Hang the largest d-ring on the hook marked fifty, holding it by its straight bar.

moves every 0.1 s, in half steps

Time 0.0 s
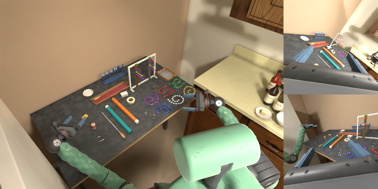C545 R561748471402509516516499599110e675800368 L391745440535507593590469469110e468812350

R499496497 L499498497
B502497495
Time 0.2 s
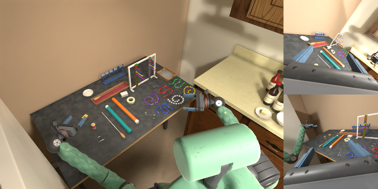C545 R561748471402509516516500599110e675800368 L391745440535507593590469469110e468812350

B507490484
B513481468
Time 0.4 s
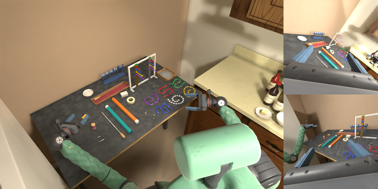C545 R567747473402509519519499598110e678800368 L397745446538507592589469466110e470812353

R505502503 B520471453
B524463441
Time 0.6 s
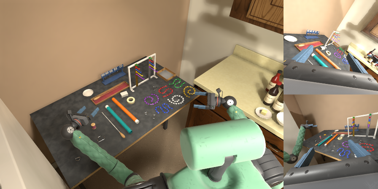C545 R585748478404509526526499597110e687800365 L414745464545507589586469459110e478812364

B527457432
B529454427
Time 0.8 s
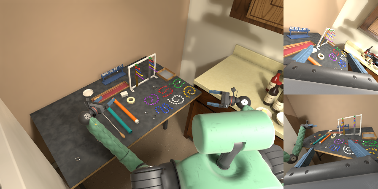C545 R612748483407509536536500593110e699800359 L440746487554507584581469451110e492812378

B529454427
B527457431
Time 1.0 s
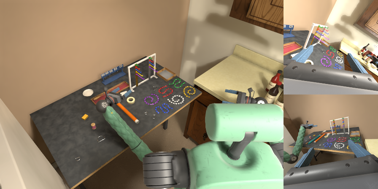C545 R638748484411509545545500589110e713800352 L468745506562507578576469443110e508812393

B525461438
B521469450
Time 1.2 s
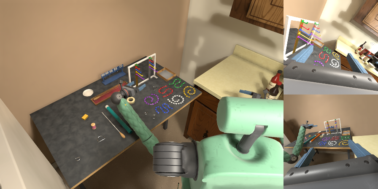C545 R660748483415509552553500585110e724800345 L492745519568507573571469436110e524812404

B514478465
B507489482
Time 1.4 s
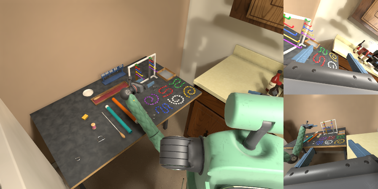C545 R671748482418509556556500583110e730800340 L505745525571508570568469434110e533812410

hold
hold
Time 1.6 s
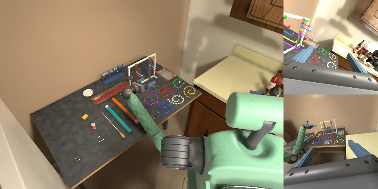C545 R671747481418509556556499583110e731800339 L505745525572507569568469433110e535812411

hold
hold
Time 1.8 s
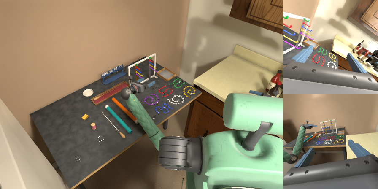C545 R671747481418509556556499583110e731800339 L504745525572507569568469433110e535812411

hold
hold
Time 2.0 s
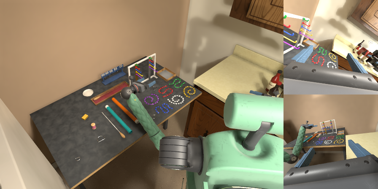C545 R672748481418509556556500583110e731800339 L505745526572507569568469433110e535812411

hold
hold
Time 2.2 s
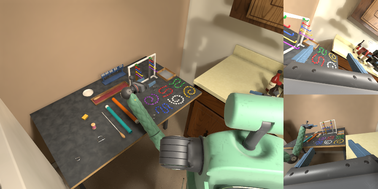C545 R671748481418509556556500583110e731800339 L505745525572507569568469433110e535812411

L488500484498500504497
L480500471497500510488
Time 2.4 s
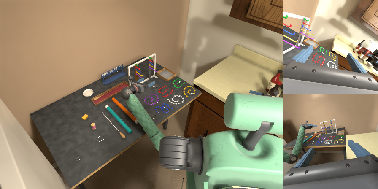C545 R671748481418509556556500583110e731800339 L504746524571509569568470434110e534813411

L464504446495500518500e455514478
L449506426494500524488e423522458
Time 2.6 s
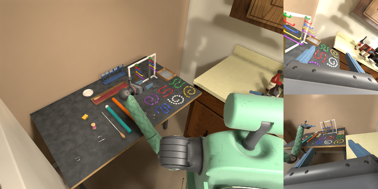C545 R671748481418509556556500583110e731800339 L501746520571514569570473434098e530814408

L440510415492500527500e403524444
L434514409491502529490e381522430
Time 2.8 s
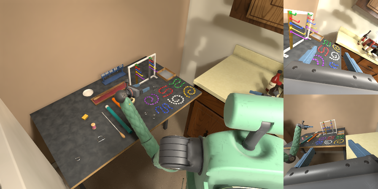C545 R671748481418509556556499583110e731800339 L494747509568525569573479435079e520817402

L433516411491502529500e379516425
L431520410491504529490e356510405
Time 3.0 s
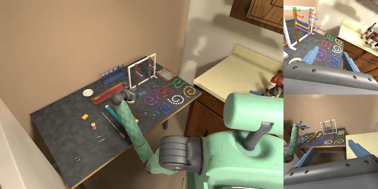C545 R671748481418509556556499583110e731800339 L487749499565535567575485435069e507819394

L431522414491504529500e342498389
L428524415491504529490e330484373
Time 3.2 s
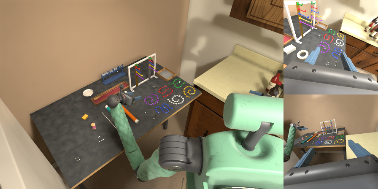C545 R671748481418509556556500583110e731800339 L480752491562544565575491435059e491819382

L428526415491504529500e362476386
L427528417489506528490e406478410
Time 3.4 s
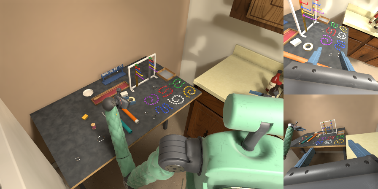C545 R671748481418509556556499583110e731800339 L472755482558553563575497434049e475817369

L428530419489506528500e432478424
L427534421489506528490e440478426
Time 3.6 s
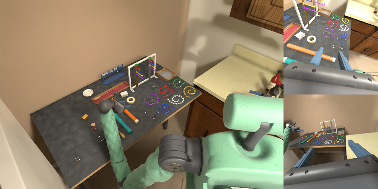C545 R671748481418509556556499583110e731800339 L464759473553561559574502432039e468815360

L427536421489506528500e444478424
L424538422488506530490e446476423
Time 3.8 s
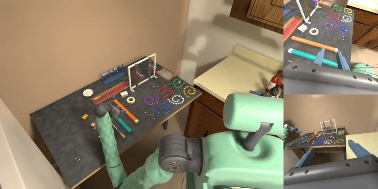C545 R671748481418509556556499583110e731800339 L456763465548568556572506431029e463812351

L423540424486508529500e453472424
R501498498 L420542425486508529494e455470423
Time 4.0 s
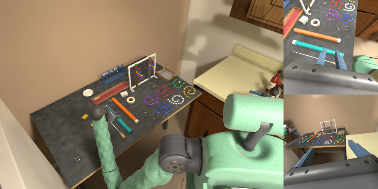C545 R671748481418509556556499583110e731800339 L448767458542575551569510428022e458810343

L423542428487508527500e462470424
L420546429486508529500e463468423
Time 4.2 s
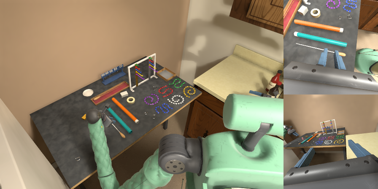C545 R671748481418509556556499583110e731800339 L442771452537580548567513426022e454807335

L421546432487508527500e466466424
L421548432486508526500e471466425
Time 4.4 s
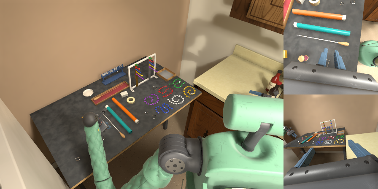C545 R671748481418509556556499583110e731800340 L434776445530585543563516424022e451804326

L424546435486508526500e474466431
L427544442487508525500e474462435
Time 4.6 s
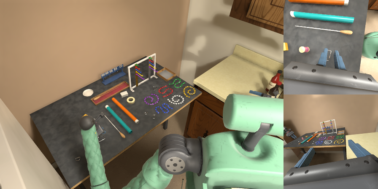C545 R671748481418509556556499583110e731800340 L424782437522591536558518420022e448800318

L446534457489506519500e466456438
L466520470492504514500e460448444
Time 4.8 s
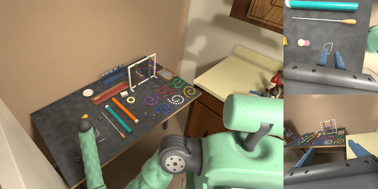C545 R671748481418509556556499583110e731800340 L418786433517593533555519419022e446796312

L484508484e469462465
hold
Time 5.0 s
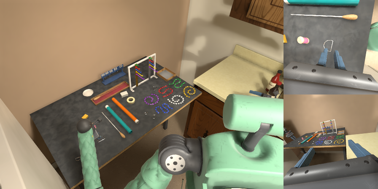C545 R671748481418509556557499582110e731800340 L417787432516594532554519418022e442791307

hold
hold
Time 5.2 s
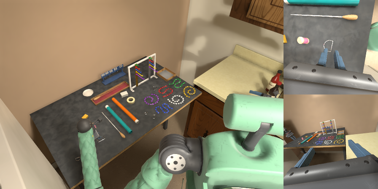C545 R671748482418509556556500583110e731800340 L417787432515594532554519418022e442791307

L501506498498500499500e489488499
L504518500495500497500e477476492
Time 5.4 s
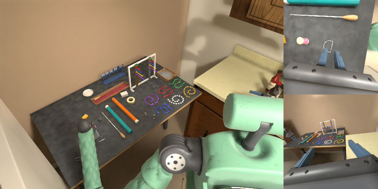C545 R671748482418509556557500582110e731800339 L418787432516594531554518418022e442791307

L500496496500500500500
hold
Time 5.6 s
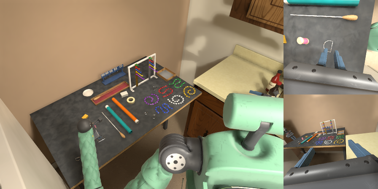C545 R671748482418509556556500583110e731800339 L418787432516594531554518418022e442791307

hold
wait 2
L499496497
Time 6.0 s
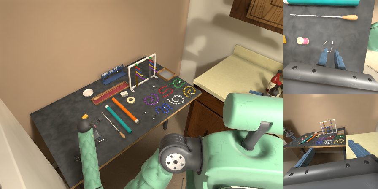C545 R671748482418509556556500583110e731800339 L418787432516594531554518418022e442791307

Le507512517
Le517524527
